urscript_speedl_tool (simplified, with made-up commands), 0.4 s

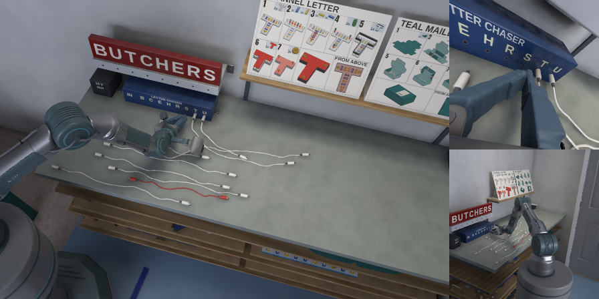R -93 1216 988, 35 38 86, 94 -17 -30, 0. Base. Camera 1255, 6 82 57, 100 -7 0

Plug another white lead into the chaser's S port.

speedl(in_tool([0.037, -0.018, -0.071, 0.06, 0.01, -0.03]), a=5)
rq_move(255)
set_base([0.000, 0.000, 0.000])
